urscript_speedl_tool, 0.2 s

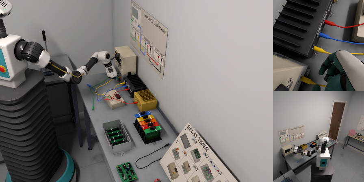R -130 1133 1798, 18 73 66, 33 58 -74, 12, tips 18 28 106, 17 66 108, 6 44 74, -10 40 66, -21 39 59. Base. Camera 1207, 2 58 81, 100 -3 0

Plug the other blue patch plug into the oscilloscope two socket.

speedl(in_tool([-0.015, -0.002, -0.036, 0.36, -0.43, -0.71]), a=5)
rq_move(221)
set_thumb([0.000, 0.000, 0.000])
set_index([0.000, 0.000, 0.000])
set_middle([0.000, 0.000, 0.000])
set_ring([0.000, 0.000, 0.000])
set_little([0.000, 0.000, 0.000])
set_base([0.000, 0.000, 0.00])
